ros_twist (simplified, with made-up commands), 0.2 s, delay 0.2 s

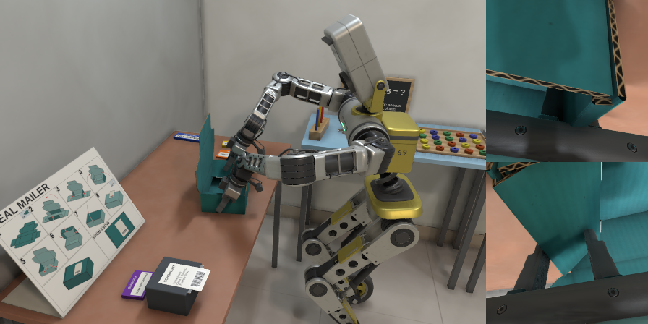R 534 -56 833, 50 -1 -86, 2 100 0, 40. L 533 165 783, 48 0 -88, 0 100 0, 9. Base. Camera 361 1294 1565, 7 -88 -47, -100 -8 0

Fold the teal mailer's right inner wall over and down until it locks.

right_twist: {linear: {x: 0.000, y: -0.009, z: -0.015}, angular: {x: 0.00, y: 0.00, z: 0.00}}
right_gripper: {position: 0.040}
left_twist: {linear: {x: 0.000, y: 0.000, z: 0.000}, angular: {x: 0.00, y: 0.00, z: 0.00}}
left_gripper: {position: 0.006}
cmd_vel: {linear: {x: 0.000, y: 0.000}, angular: {z: 0.00}}
